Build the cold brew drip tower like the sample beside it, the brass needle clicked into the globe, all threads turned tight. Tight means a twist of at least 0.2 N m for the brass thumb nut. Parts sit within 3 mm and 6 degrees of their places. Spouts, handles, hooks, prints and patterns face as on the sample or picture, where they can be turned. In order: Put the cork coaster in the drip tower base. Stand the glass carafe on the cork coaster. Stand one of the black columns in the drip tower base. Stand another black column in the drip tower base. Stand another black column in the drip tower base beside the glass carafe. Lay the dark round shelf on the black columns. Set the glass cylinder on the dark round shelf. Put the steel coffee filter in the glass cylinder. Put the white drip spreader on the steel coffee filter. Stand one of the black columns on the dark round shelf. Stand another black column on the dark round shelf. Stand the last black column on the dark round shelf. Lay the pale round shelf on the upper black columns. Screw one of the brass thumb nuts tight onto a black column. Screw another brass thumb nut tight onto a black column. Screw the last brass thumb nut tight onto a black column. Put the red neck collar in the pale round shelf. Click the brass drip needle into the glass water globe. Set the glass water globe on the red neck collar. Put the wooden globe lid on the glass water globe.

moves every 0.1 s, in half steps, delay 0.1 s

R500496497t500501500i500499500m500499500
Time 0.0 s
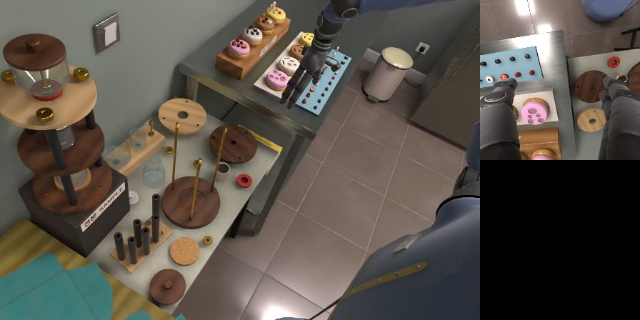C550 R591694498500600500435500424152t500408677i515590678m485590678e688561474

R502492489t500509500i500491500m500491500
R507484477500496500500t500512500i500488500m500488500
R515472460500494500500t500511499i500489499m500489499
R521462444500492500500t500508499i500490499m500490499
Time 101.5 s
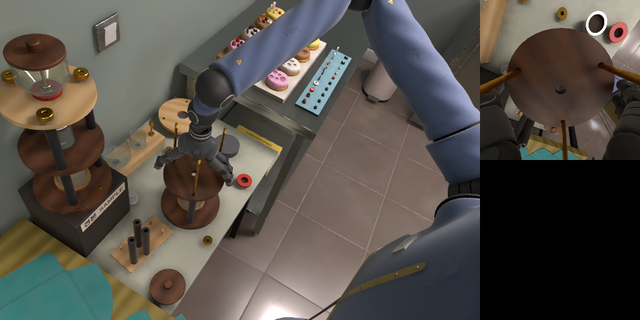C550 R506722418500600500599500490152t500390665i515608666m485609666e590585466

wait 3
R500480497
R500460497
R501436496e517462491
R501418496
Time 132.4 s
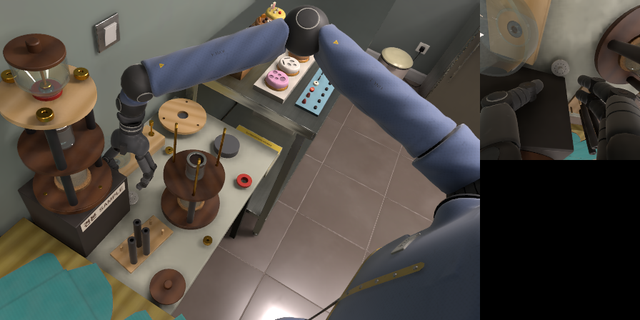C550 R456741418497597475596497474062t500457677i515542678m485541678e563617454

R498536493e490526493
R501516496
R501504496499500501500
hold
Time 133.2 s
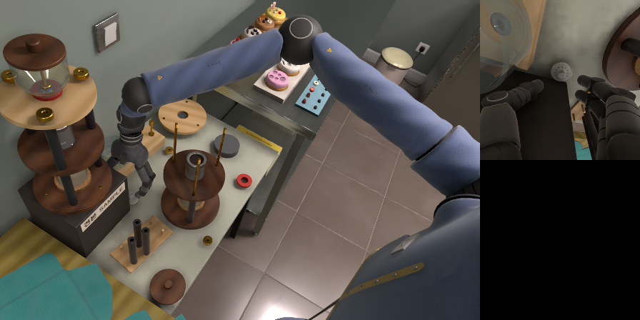C550 R456747417496597475596497474058t500459677i515540678m485540678e562620453

R503508497t500512500i500488500m500488500
R500510497t500512500i500488500m500489500
R500512497t500502500i500498500m500499500
R501512496t500505499i500496499m500497500
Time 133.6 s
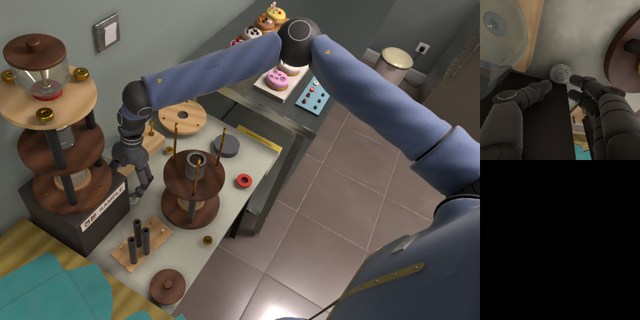C550 R456750417496597474596497474027t500475677i515525678m485525678e562622454

R500512497t500501500i500499500m500499500
R500512497t500504499i500496499m500497499
R501512499t500502500i500497500m500497500
R501510499t500501500i500499500m500499500
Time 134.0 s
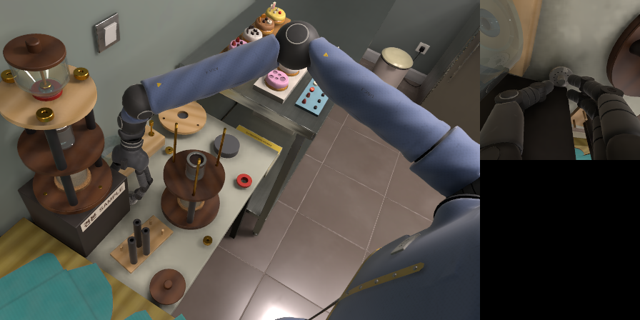C550 R456754417496597474596497474023t500478676i515522678m485523677e561625453

R501508499t500503499i500498499m500498499
R500506497t500499500i500500501m500501500
R500504497t500502500i500498500m500498500
Rt500503499i500497499m500498500
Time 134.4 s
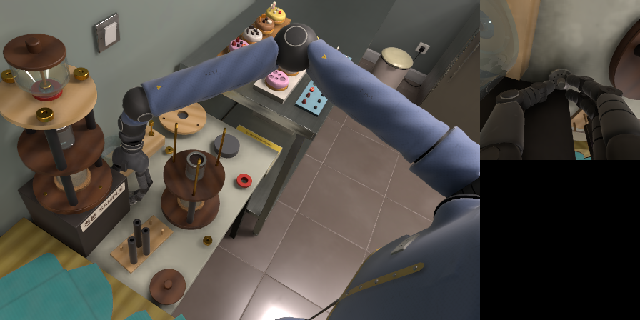C550 R456756417496597474596497474021t500478676i515521678m485522677e561626453

Rt500500501i500499500m500499501
Rt500500501i500499500
R501498499500502500500t500503500i500497500m500498500
Rt500499500i500501500m500499500
hold
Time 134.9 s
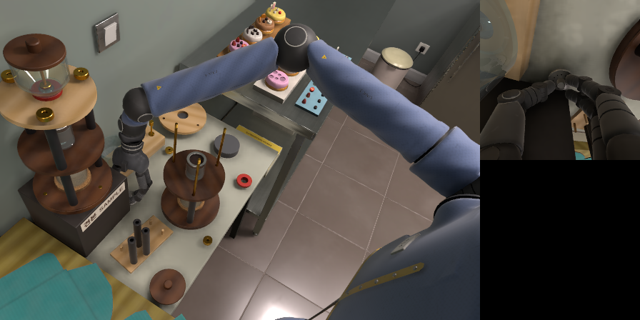C550 R456756417496597474596497473017t500480676i515519678m485521678e561626453

Rt500503500i500497500m500496500
R500496497t500504500m500495500
Rt500504500m500495500
Rt500504500i500496500m500495500
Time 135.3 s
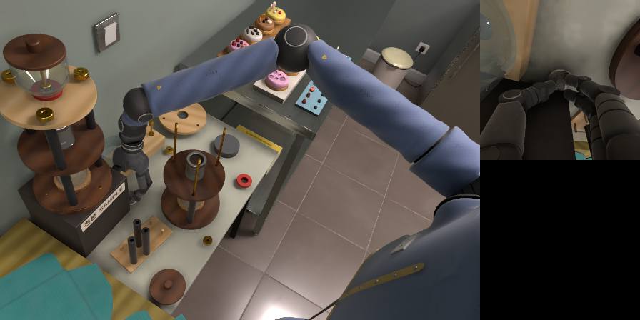C550 R456756417496597474596497473011t500483676i515516678m485517678e561626453

Rt500504500i500496500m500495500
Rt500504500m500495500
Rt500504500i500496500m500495500
Rt500504500i500496500m500495500
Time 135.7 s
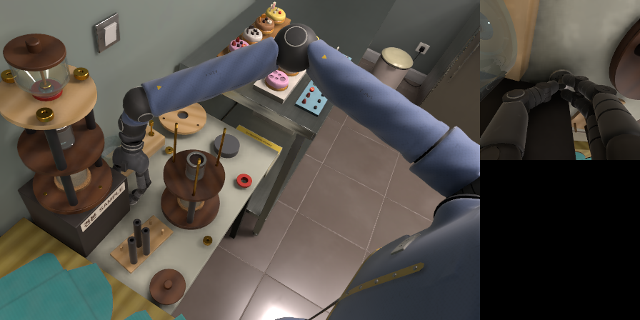C550 R456756417496597474596497473003t500487676i515513678m485512678e561626453

Rt500499500i500496500
Ri500495500
Rt500503499i500498499m500498499
Rt500507498i500498498m500497498
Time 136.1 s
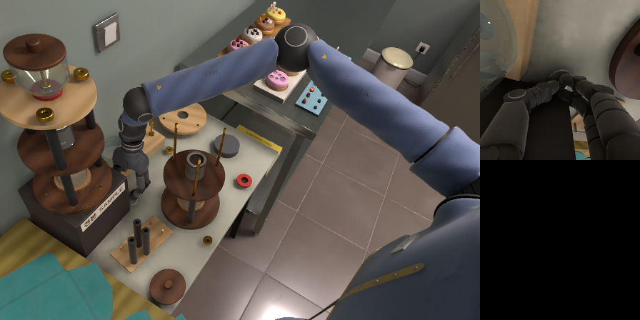C550 R456756417496597474596497473000t500486677i515509678m485508678e561626453

Rt500506498
Ri500499499m500499499
Rm500499500
hold
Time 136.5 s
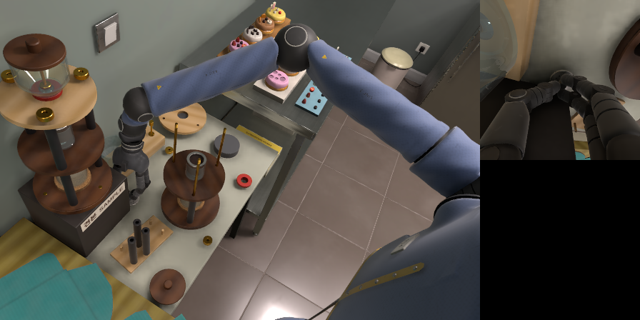C550 R456756417496597474596497473000t500490676i515511678m485506677e561626453

hold
R504498501500494500500i500497499
R507498504500488500500t500503499
R513500506501486501500
R517500508503482500500
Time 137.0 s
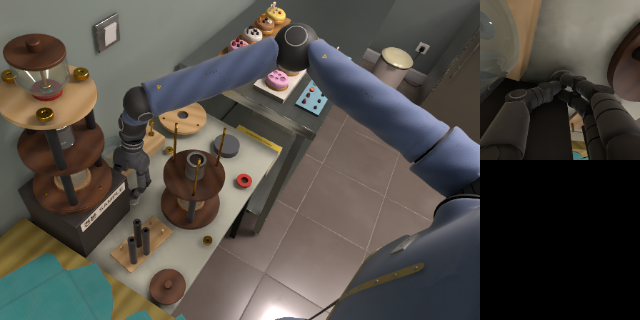C550 R457755418497597474597497477000t500491676i515509677m485506677e561626453

R518500510501480499500
R516500509500480500500
R518500510500480500500
R516500509500482500500m500499500
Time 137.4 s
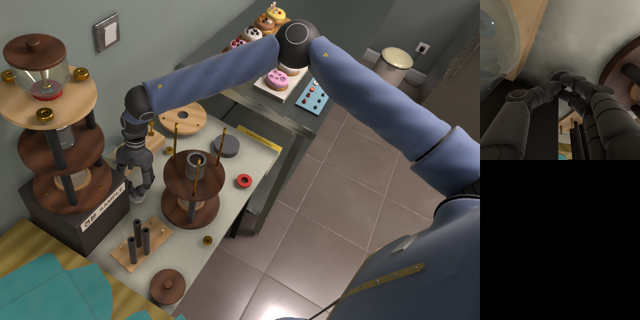C550 R460756420500597474600498492000t500491676i515509677m485506677e561623453

R513500506501486499500t500503499
R510500504501488499500
R506500500
hold
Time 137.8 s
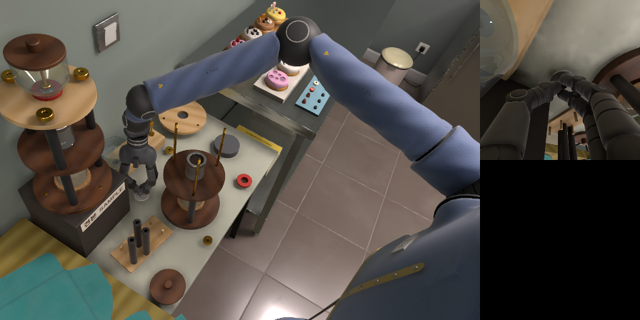C550 R463755422504597475600497504000t500491675i515509677m485505677e560621452

hold
hold
Rt500501500m500500499
Rt500495500i500505500m500507500
Rt500488501i500511501m500513501
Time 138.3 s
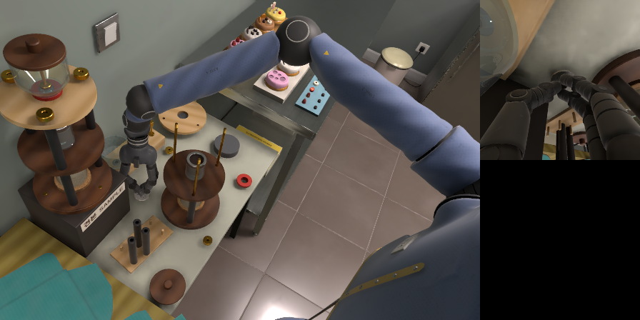C550 R463756422504597475600497504000t500491676i515509677m485506677e560621452

Rt500486501i500512501m500515502
Ri500511501m500514502
Ri500508500m500511501
Ri500505500m500509501
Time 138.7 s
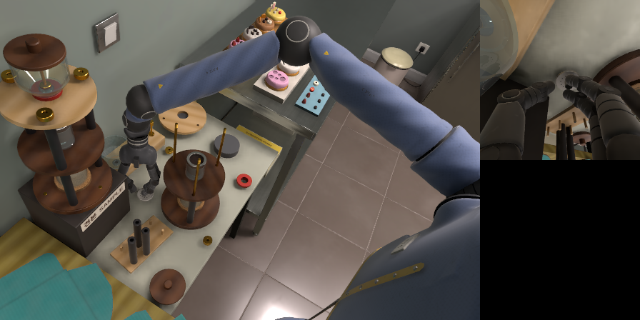C550 R463755422504597475600497504021t500477677i515522678m485520677e560621452

Ri500503501
Ri500501501
R501498499i500499500m500503501
Ri500498500m500502501
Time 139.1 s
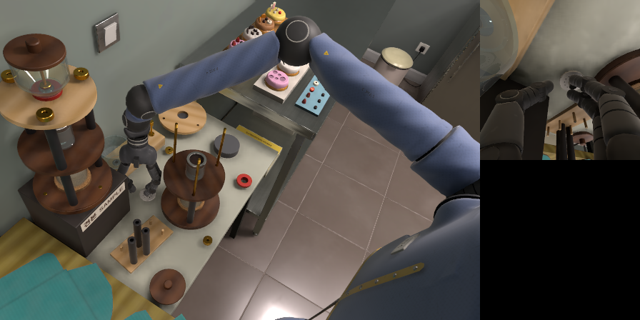C550 R463755422504597475600497504026t500477677i515526678m485525678e560621452

Ri500497500m500501501
R500498497i500497500m500500501
R500496497i500496500m500499501
Rm500499501
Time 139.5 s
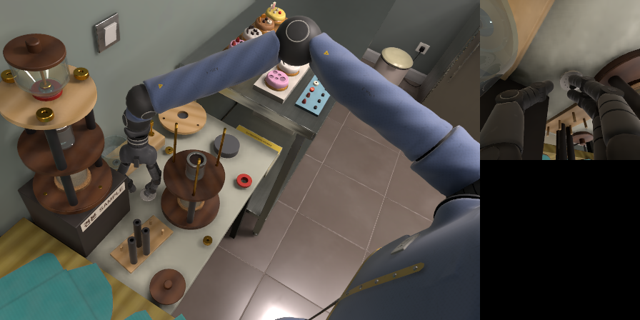C550 R464755422504597475600497504025t500477677i515524679m485525678e560620452

Rm500498501
Ri500498499
hold
Rm500499499
Ri500501500m500499499
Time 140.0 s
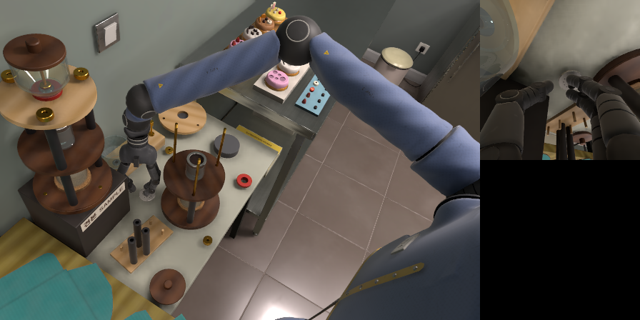C550 R463755422504597475600497504022t500477677i515520678m485523679e561620452

hold
hold
Ri500502501
hold
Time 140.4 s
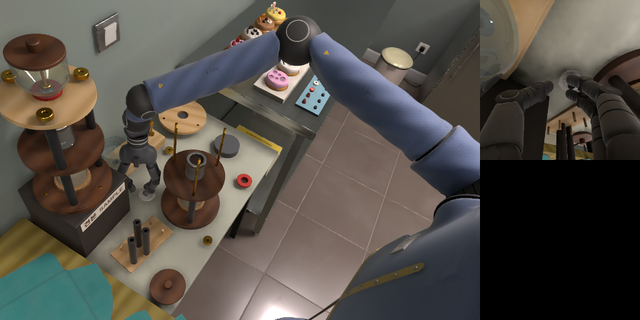C550 R463755422504597475600497504022t500477677i515520678m485522678e561620452

hold
hold
Ri500501500
R500492500
R500476503
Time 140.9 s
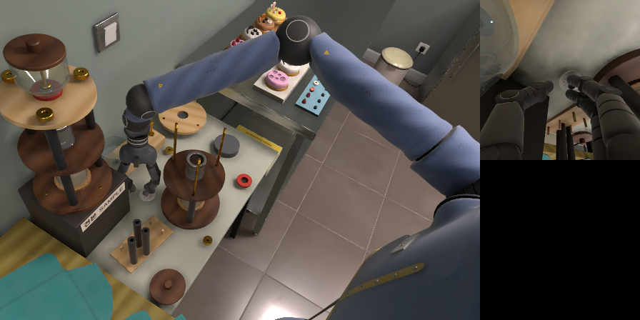C550 R463755422504597475600497504022t500477677i515522678m485522678e561620452

R499454507
R498430514
R497416519i500499500
R497410521e505446491
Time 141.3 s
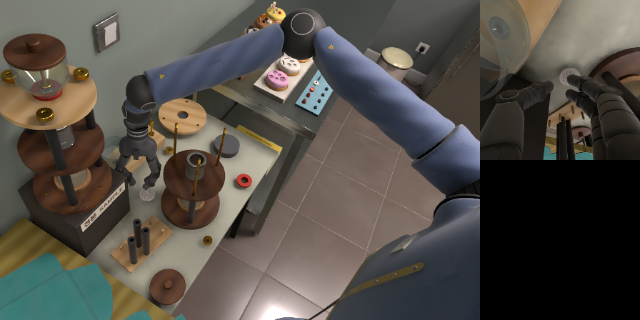C550 R463744425504597475600497504023t500477677i515522678m485522678e563611453

R497410521500496500500
R497412524503488500500
R500428527503480500500
R502454521504472501500
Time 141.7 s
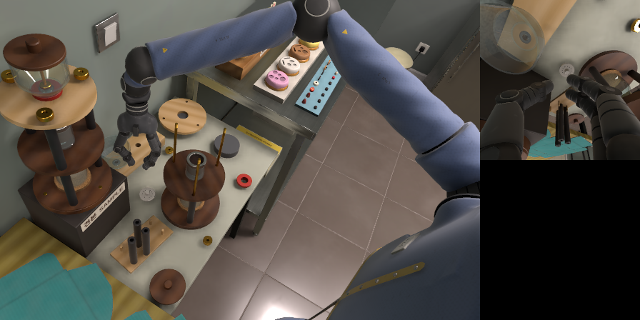C550 R463724431504597476599498510022t500477677i515521678m485522678e565598450

R505476515507466501500e479486470
R508484510507464501500e479498476
R509488505506464503500e485502484
R510490501506464503500e489496485
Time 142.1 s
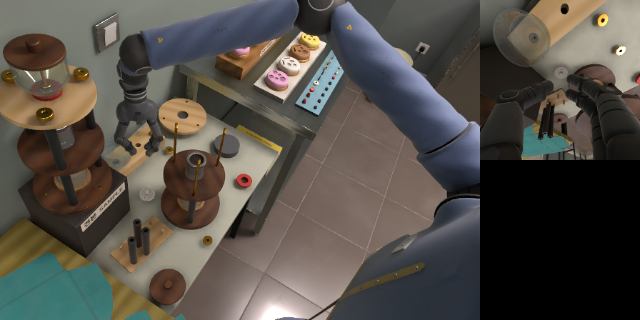C550 R464719435509598482594498535022t500477677i515521678m485522678e563594446

R513490498506464503500e489490482
R511490497506464503500e492494488
R511492494504464504500e496500496
R512494492504464504500e498494496
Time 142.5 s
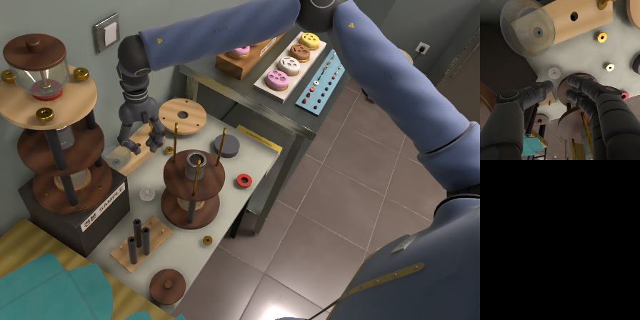C550 R466718435510599489580499560022t500477677i515521678m485522678e563591445

R514496491504464504500
R514496488504466504500e503496500
R512500487503466506500e505508510
R511506485503464506500e503504506
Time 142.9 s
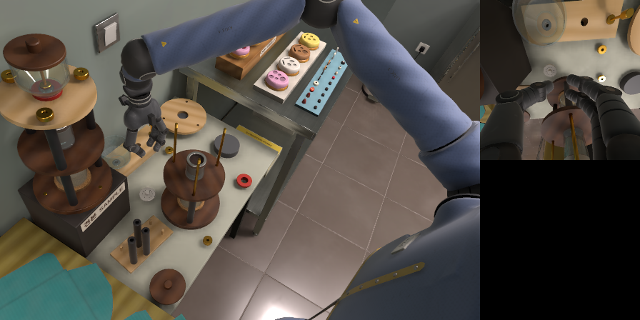C550 R469717434510599494563499577022t500477677i515521678m485522678e565588445

R510516480503464506500
R508530470503464506500
R505548464502468504500
R498570458500476503500
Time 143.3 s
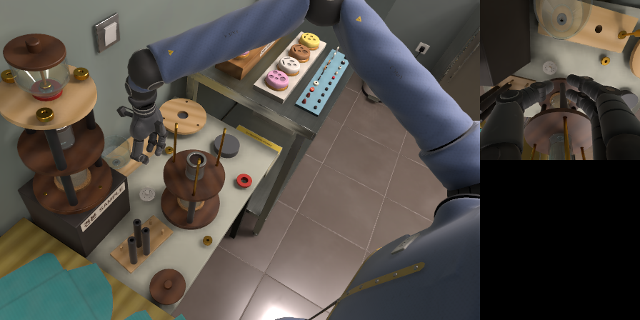C550 R471722430506600499539499592022t500477677i515521678m485522678e565588445

R492586455500486503500e470564497
R491586465500494503500e475584510
R495574479e481576509
R500554492e485552502
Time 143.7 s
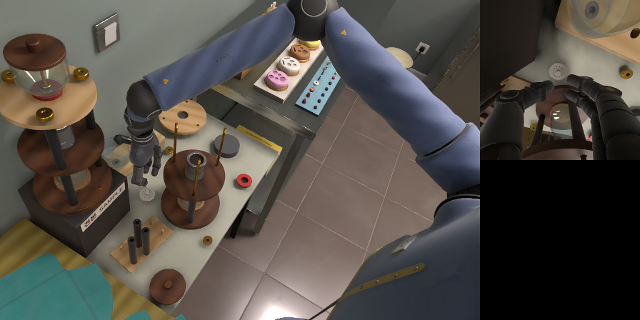C550 R469740422505600499527499596022t500477677i515521678m485522678e560600445

R500532494e492530500
Re494520500
R500500497
hold
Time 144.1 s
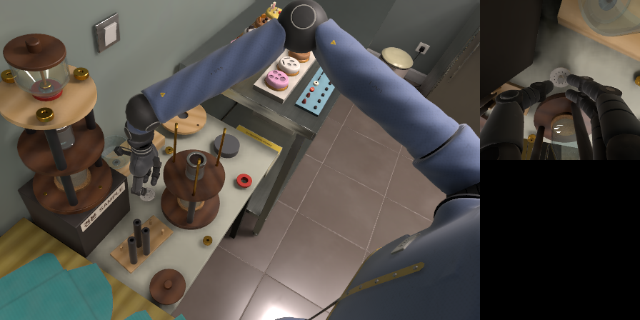C550 R469748421505600499527499596022t500477677i515521678m485522678e558607446

hold
R501514496
R503530494
R501534496
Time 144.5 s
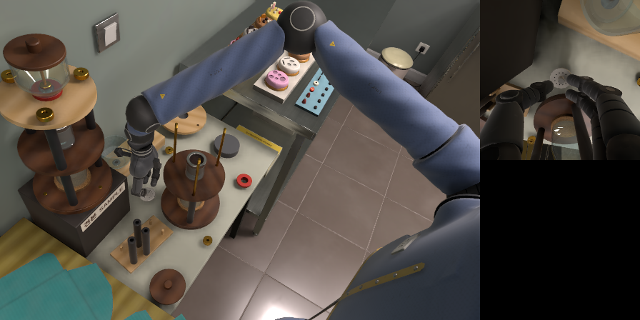C550 R469751421505600499527499596022t500477677i515521678m485522678e558608446

R501528499
R501516499
hold
hold
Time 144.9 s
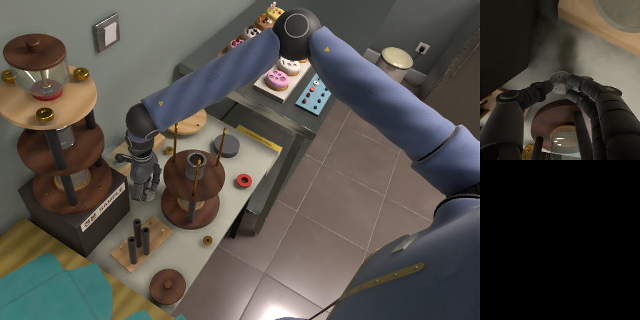C550 R469756421504600499527499596022t500477677i515521678m485522678e557612445

Rt500504500i500495500m500495500
Rt500505500i500494500
R500500497t500505500i500494500m500494500
Rt500505500i500494500m500494500
Rt500505500i500494500m500494500
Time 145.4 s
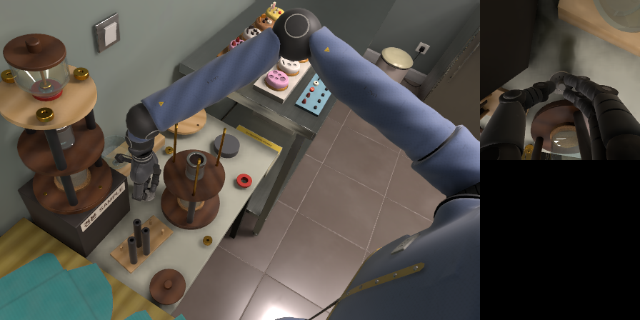C550 R469757421504600499527499596010t500483677i515515678m485515678e556613445

Rt500505500i500494500m500494500
Rt500505500i500494500m500494500
Rt500502499i500498499m500498499
Rt500505497i500497498m500496497
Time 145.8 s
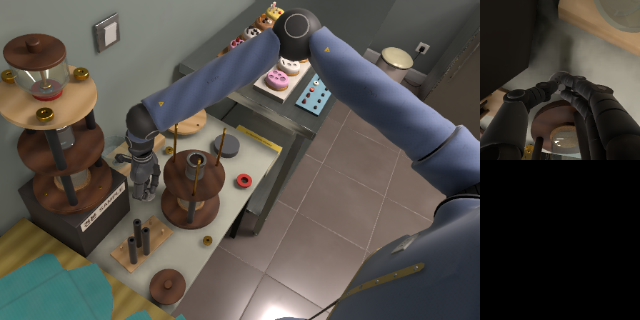C550 R469756421504600499527499596003t500485677i515510679m485512679e557612445

Ri500498498
Rt500506498i500496499m500494498
Rt500505499i500496499m500495499
Rt500504499m500496499
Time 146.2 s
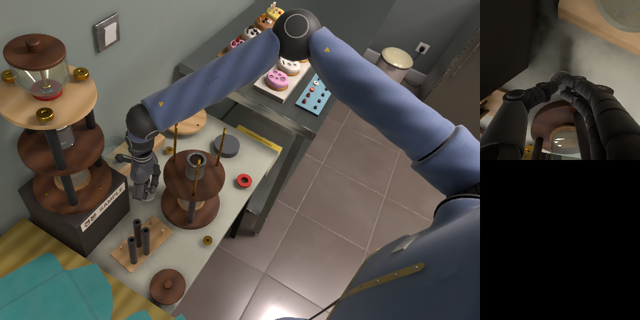C550 R469757421504600499527499596002t500486677i515510678m485511678e556613445

Ri500497499
hold
hold
R501478499
R501458499
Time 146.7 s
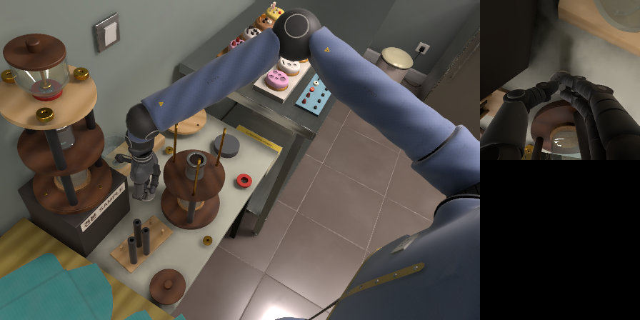C550 R469756420505600499527499596002t500486677i515510678m485511678e557613445

R501434501
R503418508
R504408522
R505404534
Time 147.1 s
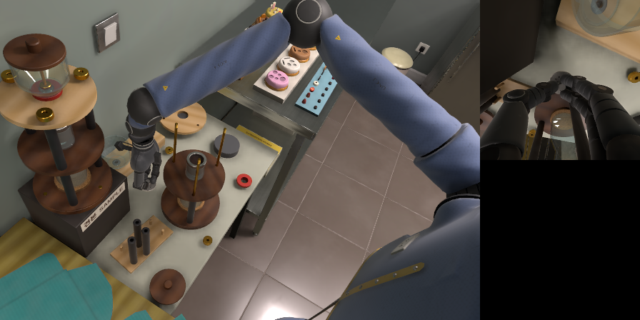C550 R470738423504600499527499596002t500486677i515510678m485511678e562600447

R506400541t500505498i500496498m500496498
R506400541499502499500m500495498
R511400539499504499500
R515400537500506500500
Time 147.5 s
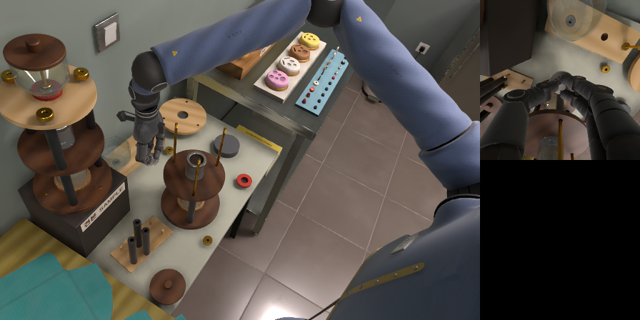C550 R472717433504600499529500596001t500486677i515509678m485511678e570587450

R520398532501510499500
R526398528501514499500m500496499
R532402521501520499500e541448505
R540404515499526499500e544450508
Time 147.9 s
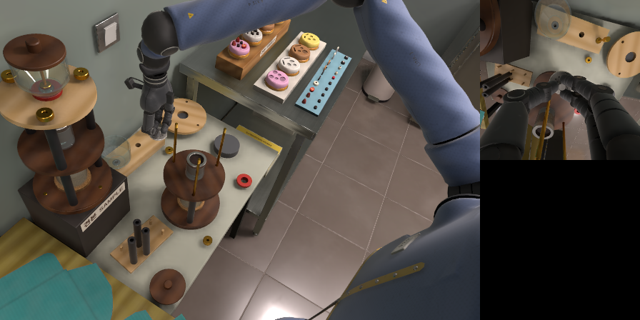C550 R476697439503600499537500593001t500486677i515510678m485511678e577577451

R547408507499532499500m500495498e547460513
R551416500500534497500
R551430492500536497500
R550442483499538499500
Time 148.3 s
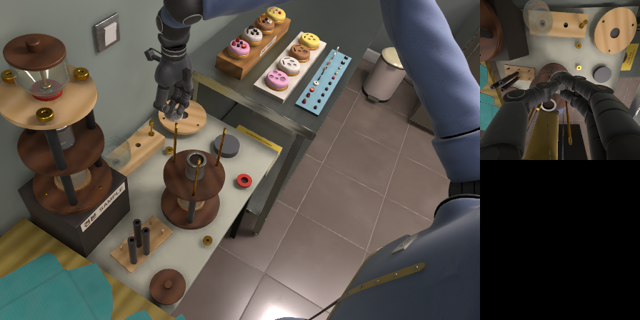C550 R488676440503600497562500579001t500486677i515509678m485510678e593565456

R551454476499538499500e545478516
R554464468500536497500e543466503
R551484449500534497500e534480507
R548508432499532499500e524506519
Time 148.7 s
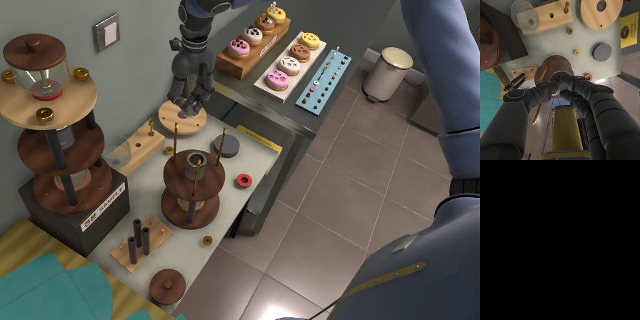C550 R500669433502600496581501558001t500486677i515509678m485510678e604559458

R534538426499522499500e501526520
R519562428499512499500e480538517
R507576442m500496499e470546516
R502576464e471546514
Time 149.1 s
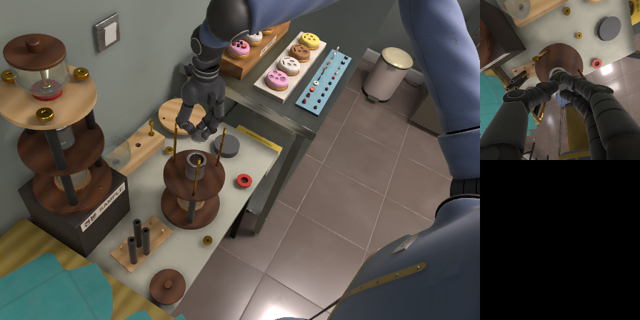C550 R505680420502600496587500549001t500486677i515509678m485510678e604563461

R502560483
R501538493
R503516497
R503502497t500504499i500497499m500497499
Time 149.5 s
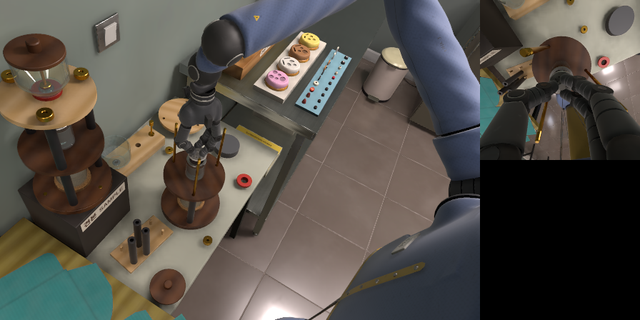C550 R505692417502600495587501549001t500486677i515509678m485511679e599571464

hold
hold
R499506499499500499500
R499514499
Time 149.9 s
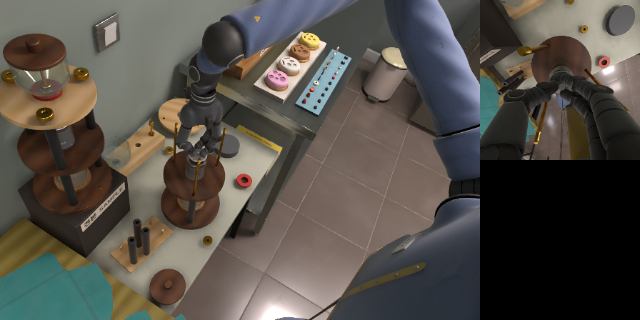C550 R505692417502600494587501549002t500486677i515510678m485511679e599571464

R500516497499500499500
R501512496
R501510496
R503506497
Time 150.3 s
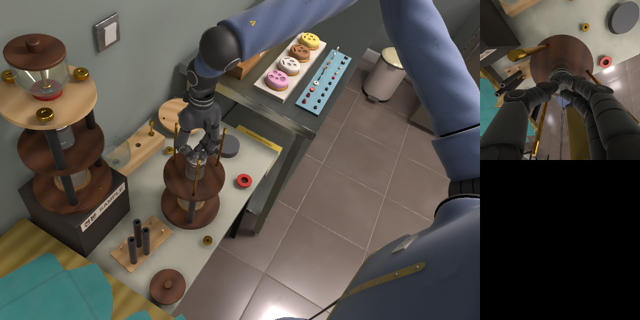C550 R505696417503600494587500549002t500486677i515510678m485511679e598574465

R503502497
hold
hold
Rt500503498i500498499m500498498
R500496497t500499499i500503500m500502499
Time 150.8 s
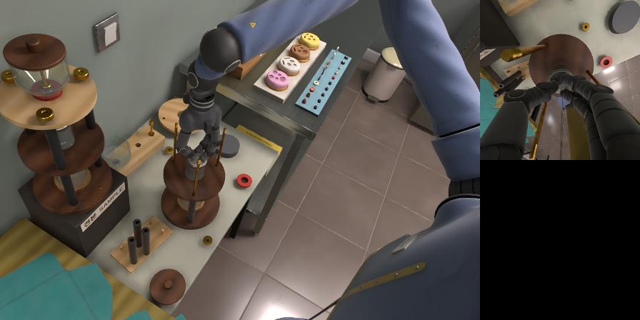C550 R506697417503600494587500549002t500486677i515510678m485511679e598574465

Rt500495500i500508500m500507500
Rt500493500i500509500m500508500
Ri500508500m500508500
Ri500504500m500504500
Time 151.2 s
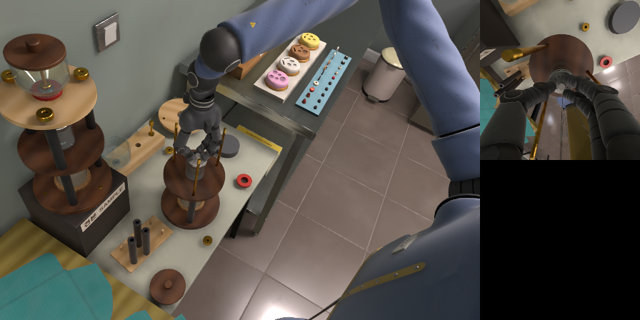C550 R506696417503600494587500549014t500481677i515517678m485517678e598574465

Rm500501500
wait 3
R498480496t500495500i500505500m500505500
R497458494
R497432494500502500500
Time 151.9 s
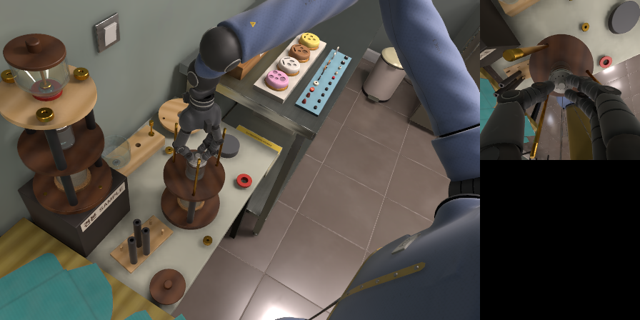C550 R505695417503600494587501549020t500478677i515521678m485521678e598573465

R493420496500506500500e512460481
R478428494501518499500
R463450491501530499500
R454470485503536500500
